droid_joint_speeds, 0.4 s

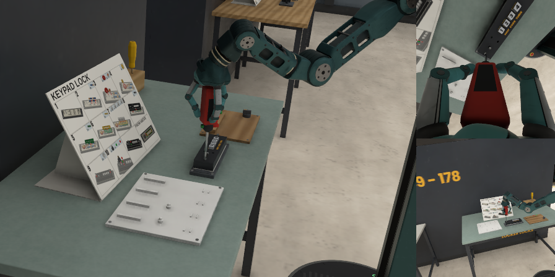R joints -40 47 74 -22 -86 -149, 547 334 181, 0 1 -100, -100 -5 0, 41, tips 0 -30 151, 26 15 151, -23 13 151. Torso joints 725. Base. Camera 276 1752 744, 17 -90 -40, -97 -22 9

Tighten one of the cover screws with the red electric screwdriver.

[0.00, 0.00, -0.02, 0.00, 0.01, 0.01, 0.82, 0.000, 0.000, 0.000, 0.002, 0.002, 0.002, -0.003, 0.000, 0.000, 0.000, 0.000, 0.000, 0.000]
